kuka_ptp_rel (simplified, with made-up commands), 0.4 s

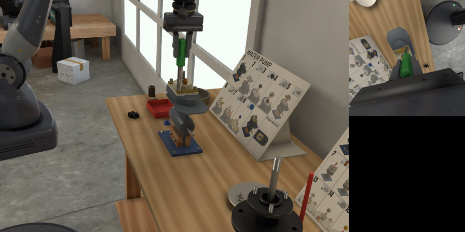R joints 24 35 58 0 88 84, 532 -206 345, -1 0 -100, -96 30 1, 25. Torso joints 501. Base. Camera -101 -1210 700, 47 77 -43, 86 -51 4

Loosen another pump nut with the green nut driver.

PTP_REL {A1 0.14, A2 0.05, A3 -0.12, A4 0.48, A5 0.19, A6 -50.82}
GRIP(0.0)
